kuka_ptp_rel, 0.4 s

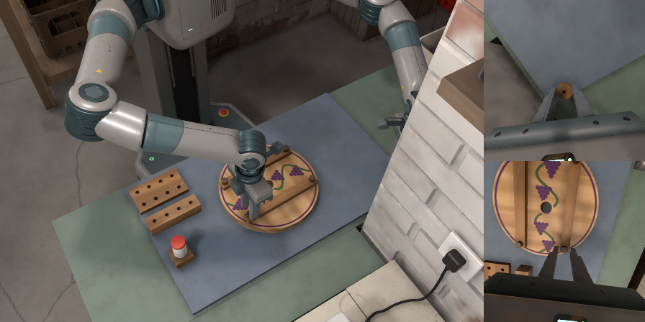R joints 105 42 -117 96 -80 72 -30, 638 -275 864, 0 1 -100, 99 -16 0, 30. L joints 90 14 -104 50 -81 79 -87, 789 147 822, 0 0 -100, -85 53 0, 38. Torso joints 633. Base. Camera 1108 -698 1966, -44 37 -81, 65 76 -1

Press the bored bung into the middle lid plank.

R: PTP_REL {A1 3.80, A2 7.55, A3 -0.95, A4 0.81, A5 0.92, A6 3.13, A7 -6.92}
R: GRIP(37.1)
L: PTP_REL {A1 4.85, A2 0.35, A3 1.16, A4 6.98, A5 1.27, A6 3.53, A7 6.34}
L: GRIP(27.9)
SET_torso({t1 -1.3})
